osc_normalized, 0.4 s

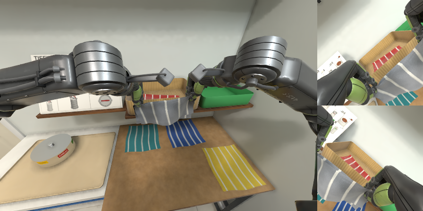R 439 -185 1258, 29 4 -95, 95 13 30, 0, tips 16 38 125, 25 49 125, 3 46 125, -10 43 56, -22 42 51. L 441 9 1252, 29 -4 -96, -94 16 -29, 0, tips 16 -34 124, 24 -46 124, 4 -42 123, -10 -43 56, -22 -41 51. Base. Head -9 34. Camera 110 -14 1458, 81 -12 -57, -15 -99 0

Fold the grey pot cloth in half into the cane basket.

[0.115, -0.081, 0.273, 0.015, -0.068, 0.001, 1.00, 0.000, 0.000, 0.000, 0.000, 0.000, 0.000, 0.000, 0.000, 0.000, 0.000, 0.000, 0.000, 0.000, 0.000, 0.000, 0.120, -0.081, 0.270, -0.020, -0.067, 0.000, 1.00, 0.000, 0.000, 0.000, 0.000, 0.000, 0.000, 0.000, 0.000, 0.000, 0.000, 0.000, 0.000, 0.000, 0.000, 0.000, 0.000, 0.000, 0.000, 0.000, 0.000]
